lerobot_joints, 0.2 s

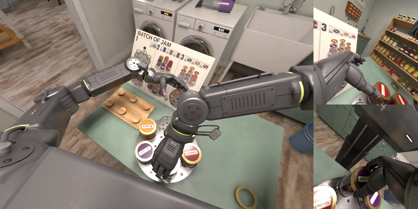R joints 98 17 -109 127 124 -55 -73, 215 11 166, 0 0 -100, -96 26 0, 65, tips 13 -2 105, 17 75 105, 3 77 106, -11 73 103, -23 73 92. L joints 48 43 -57 89 132 -56 -2, 472 53 190, -61 -72 -34, -76 65 -1, 81, tips 13 10 103, 18 -89 104, 3 -90 106, -11 -90 102, -23 -87 86. Torso joints 792. Base. Camera 123 23 601, 54 17 -82, 30 -95 0
{"right_j1.pos": 98.4, "right_j2.pos": 16.9, "right_j3.pos": -109.2, "right_j4.pos": 126.6, "right_j5.pos": 123.5, "right_j6.pos": -55.4, "right_j7.pos": -73.0, "right_grip.pos": 81, "right_thumb_x.pos": 12.8, "right_thumb_y.pos": -1.8, "right_thumb_z.pos": 104.7, "right_index_x.pos": 17.3, "right_index_y.pos": 75.2, "right_index_z.pos": 105.4, "right_middle_x.pos": 2.9, "right_middle_y.pos": 77.1, "right_middle_z.pos": 106.1, "right_ring_x.pos": -10.7, "right_ring_y.pos": 73.5, "right_ring_z.pos": 102.8, "right_little_x.pos": -23.4, "right_little_y.pos": 72.6, "right_little_z.pos": 91.9, "left_j1.pos": 47.7, "left_j2.pos": 43.0, "left_j3.pos": -57.4, "left_j4.pos": 89.4, "left_j5.pos": 131.5, "left_j6.pos": -55.9, "left_j7.pos": -1.7, "left_grip.pos": 100, "left_thumb_x.pos": 13.1, "left_thumb_y.pos": 10.1, "left_thumb_z.pos": 103.1, "left_index_x.pos": 17.7, "left_index_y.pos": -89.3, "left_index_z.pos": 104.1, "left_middle_x.pos": 3.1, "left_middle_y.pos": -89.5, "left_middle_z.pos": 105.5, "left_ring_x.pos": -10.8, "left_ring_y.pos": -89.8, "left_ring_z.pos": 102.0, "left_little_x.pos": -23.2, "left_little_y.pos": -86.8, "left_little_z.pos": 86.4, "t1.pos": 792.3, "forward.pos": 0.0, "left.pos": 0.0, "turn_left.pos": 0.0}

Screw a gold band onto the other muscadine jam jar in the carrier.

{"right_j1.pos": 97.7, "right_j2.pos": 17.4, "right_j3.pos": -109.8, "right_j4.pos": 126.9, "right_j5.pos": 122.8, "right_j6.pos": -54.9, "right_j7.pos": -73.5, "right_grip.pos": 62, "right_thumb_x.pos": 14.0, "right_thumb_y.pos": 41.1, "right_thumb_z.pos": 98.8, "right_index_x.pos": 16.5, "right_index_y.pos": 45.8, "right_index_z.pos": 101.1, "right_middle_x.pos": 3.3, "right_middle_y.pos": 66.2, "right_middle_z.pos": 105.1, "right_ring_x.pos": -10.0, "right_ring_y.pos": 66.9, "right_ring_z.pos": 102.7, "right_little_x.pos": -23.4, "right_little_y.pos": 72.6, "right_little_z.pos": 91.8, "left_j1.pos": 47.6, "left_j2.pos": 43.0, "left_j3.pos": -57.4, "left_j4.pos": 89.4, "left_j5.pos": 131.5, "left_j6.pos": -55.8, "left_j7.pos": -1.7, "left_grip.pos": 100, "left_thumb_x.pos": 12.8, "left_thumb_y.pos": 10.9, "left_thumb_z.pos": 103.2, "left_index_x.pos": 17.6, "left_index_y.pos": -88.5, "left_index_z.pos": 104.4, "left_middle_x.pos": 3.1, "left_middle_y.pos": -89.7, "left_middle_z.pos": 105.5, "left_ring_x.pos": -10.8, "left_ring_y.pos": -90.0, "left_ring_z.pos": 102.0, "left_little_x.pos": -23.5, "left_little_y.pos": -87.2, "left_little_z.pos": 86.2, "t1.pos": 792.5, "forward.pos": 0.0, "left.pos": 0.1, "turn_left.pos": 0.0}
